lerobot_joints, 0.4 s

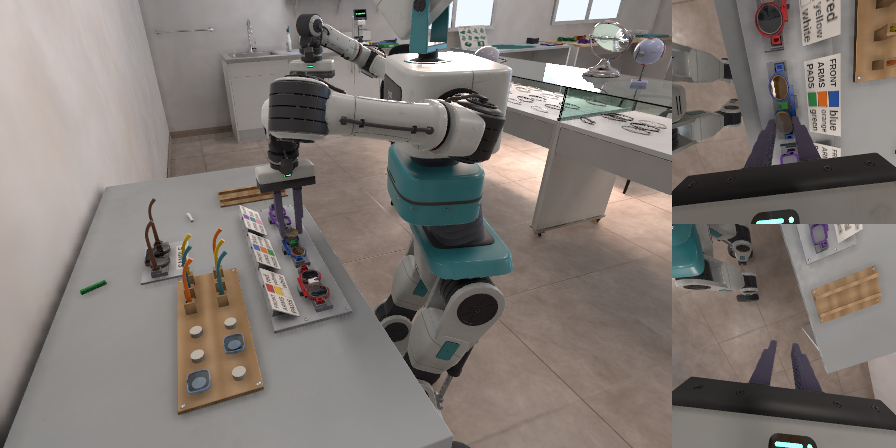R joints 101 82 -71 122 -72 114 -33, 319 -369 220, 0 0 -100, 97 -23 0, 28. L joints 105 20 -111 107 -81 71 10, 394 48 48, 0 0 -100, 96 29 0, 31. Torso joints 367. Base. Camera 318 915 534, -4 -88 -48, -100 6 -3
{"right_j1.pos": 100.8, "right_j2.pos": 81.7, "right_j3.pos": -70.9, "right_j4.pos": 121.5, "right_j5.pos": -71.6, "right_j6.pos": 114.1, "right_j7.pos": -32.8, "right_grip.pos": 22, "left_j1.pos": 104.6, "left_j2.pos": 19.7, "left_j3.pos": -110.8, "left_j4.pos": 106.9, "left_j5.pos": -80.9, "left_j6.pos": 71.4, "left_j7.pos": 9.8, "left_grip.pos": 24, "t1.pos": 367.5, "forward.pos": 0.0, "left.pos": 0.0, "turn_left.pos": 0.0}

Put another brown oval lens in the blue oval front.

{"right_j1.pos": 100.7, "right_j2.pos": 81.7, "right_j3.pos": -71.0, "right_j4.pos": 121.6, "right_j5.pos": -71.7, "right_j6.pos": 114.0, "right_j7.pos": -32.8, "right_grip.pos": 22, "left_j1.pos": 104.3, "left_j2.pos": 19.4, "left_j3.pos": -111.4, "left_j4.pos": 106.7, "left_j5.pos": -81.4, "left_j6.pos": 70.6, "left_j7.pos": 3.4, "left_grip.pos": 23, "t1.pos": 368.0, "forward.pos": 0.0, "left.pos": 0.0, "turn_left.pos": 0.0}
